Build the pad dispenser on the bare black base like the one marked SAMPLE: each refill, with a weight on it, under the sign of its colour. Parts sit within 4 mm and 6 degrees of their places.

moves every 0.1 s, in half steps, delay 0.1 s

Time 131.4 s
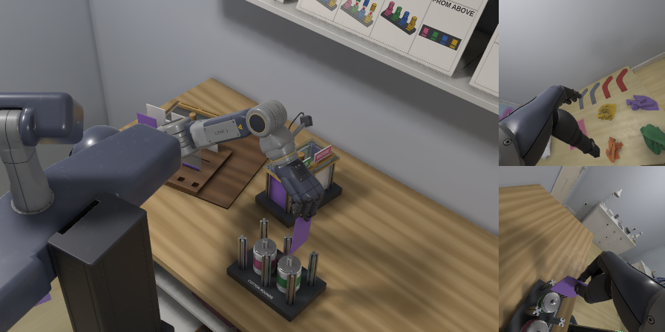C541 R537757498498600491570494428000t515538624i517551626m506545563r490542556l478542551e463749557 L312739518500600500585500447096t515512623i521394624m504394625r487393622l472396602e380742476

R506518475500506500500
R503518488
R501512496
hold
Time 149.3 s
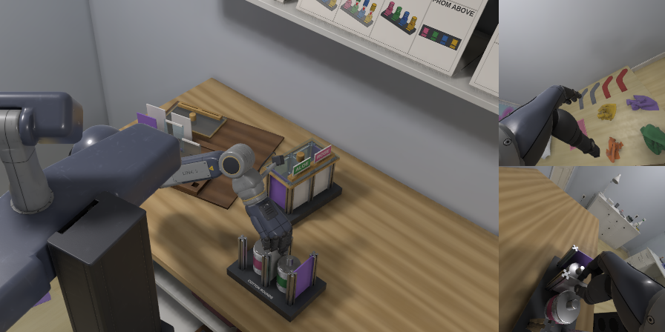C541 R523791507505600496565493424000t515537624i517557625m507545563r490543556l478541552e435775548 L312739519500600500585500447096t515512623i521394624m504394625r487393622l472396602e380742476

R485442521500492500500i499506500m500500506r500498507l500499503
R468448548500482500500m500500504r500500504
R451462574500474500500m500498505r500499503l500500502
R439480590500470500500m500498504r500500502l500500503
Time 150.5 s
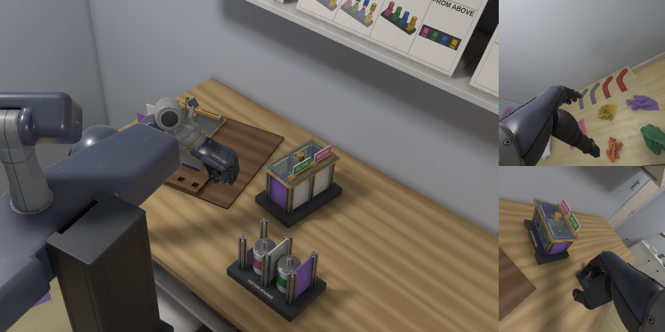C541 R490780555506600500598494480011t515528624i515566625m506543574r490541566l479539560e402776537 L312739519500600500585500447096t515512623i521394624m504394625r487393622l472396602e380742476

R434512593501452502500e474506471
R434510593501452502500e479502478
R432510592500452502500e483500485
R431510594500452500500e485496492
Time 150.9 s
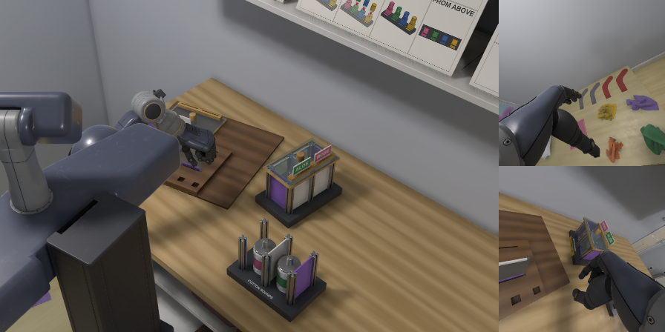C541 R474783575505600501599495516011t515528624i515566625m506543574r490541566l478539560e397778530 L312739519500600500585500447096t515512623i521394624m504394625r487393622l472396602e380742476

R433508595502452500500
R433506595501454502500
R433506595501456502500
R433506595500458500500
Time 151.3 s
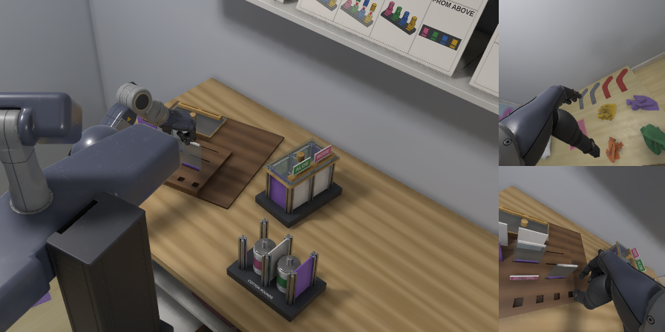C541 R459785597504600502587496550011t515528624i515566625m506543574r490541566l478539560e394776530 L312739519500600500585500447096t515512623i521394624m504394625r487393622l472396602e380742476

R436504593500458500500
R435502595501460502500
R436502593501464502500
R442502585502470500500
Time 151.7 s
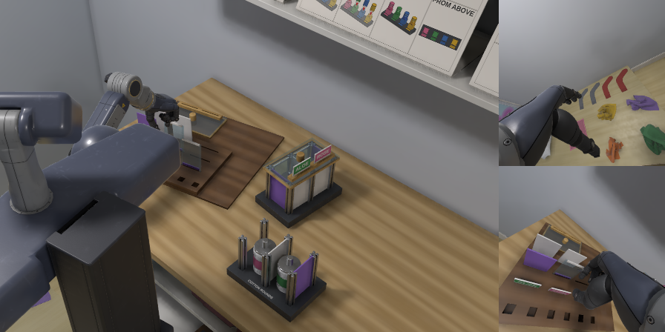C541 R442787621502600502564497577011t515528624i515566625m506543574r490541566l478539560e394772536 L312739519500600500585500447096t515512623i521394624m504394625r487393622l472396602e380742476

R451502574502476500500e503470532
R463502559502482500500e502472525
R473504543502488500500
R485506527502492500500
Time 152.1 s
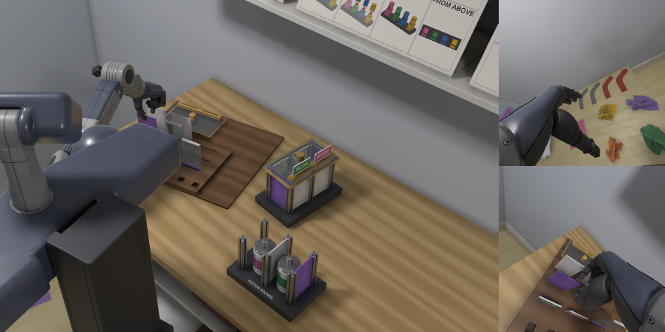C541 R431788636502600502550497586011t515528624i515566625m506543574r490541566l478539560e395766542 L312739519500600500585500447096t515512623i521394624m504394625r487393622l472396602e380742476

R492506515502496500500
R497504503502498500500
hold
R501498496
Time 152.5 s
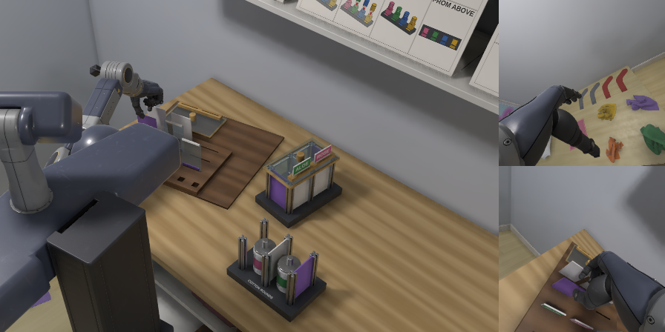C541 R430790639501600503548497588011t515528624i515566625m506543574r490541566l478539560e396764544 L312739519500600500585500447096t515512623i521394624m504394625r487393622l472396602e380742476

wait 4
R501496496
hold
R500496498
hold
hold
R501508496t500503501i500495500
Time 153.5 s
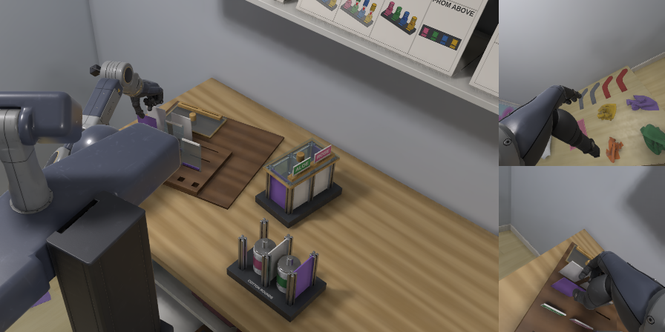C541 R430789639501600503548497588011t515528624i515566625m506543574r490541566l478539560e395764544 L312739519500600500585500447096t515512623i521394624m504394625r487393622l472396602e380742476

R501518496
R500524498t500504500i500495500
R500524498t500505500i501495500
R501516496t500505500i501495500
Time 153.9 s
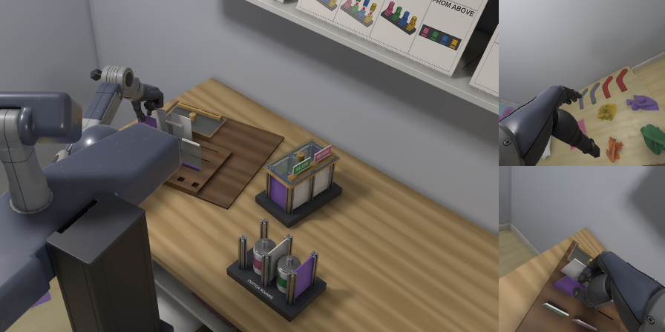C541 R430794639501600503548497588006t515531625i515561626m506543574r490541566l478539560e396766543 L312739519500600500585500447096t515512623i521394624m504394625r487393622l472396602e380742476

R501508496t500505500i501495500
R500500498t500505500i500495500
Rt500505500i500495500
Rt500505500i500495500
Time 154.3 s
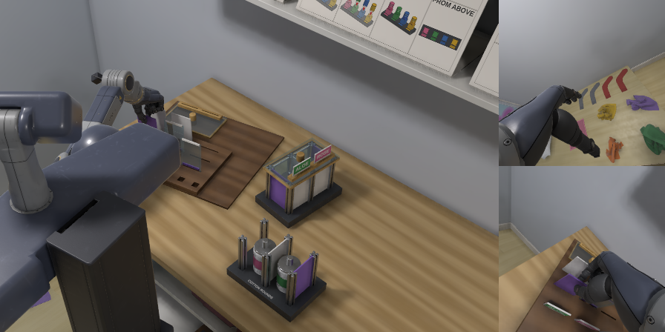C541 R430796639501600503548497588000t515537625i516555626m506543574r490541566l478539560e396767542 L312739519500600500585500447096t515512623i521394624m504394625r487393622l472396602e380742476

Rt500503499i501497499
Rt500505498i501494498m500500499l500500499
Rt501510496i502491497m501500497r500500497l501500497
Rt501513496i501492497
